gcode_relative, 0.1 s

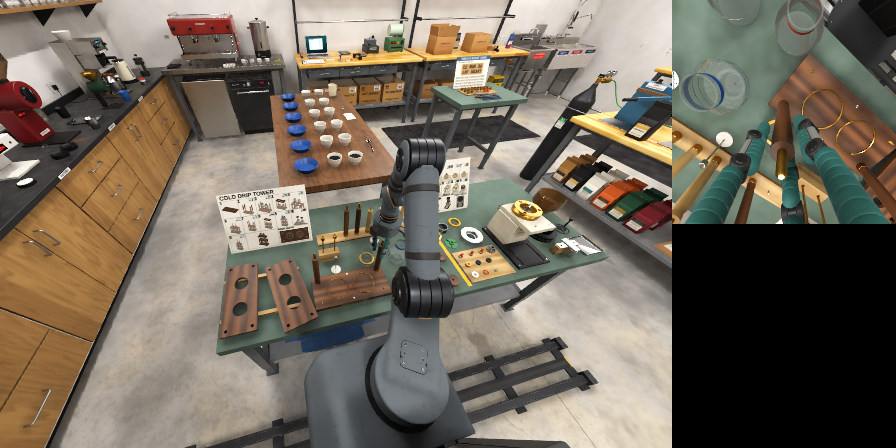R 525 -162 180, 0 0 -100, -99 14 0, 38. Base. Camera 18 150 947, 66 -16 -73, -23 -97 0

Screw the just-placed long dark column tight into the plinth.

G91 G1 X0.0 Y0.0 Z0.0 A0.1 B0.2 C11.4 S37.9
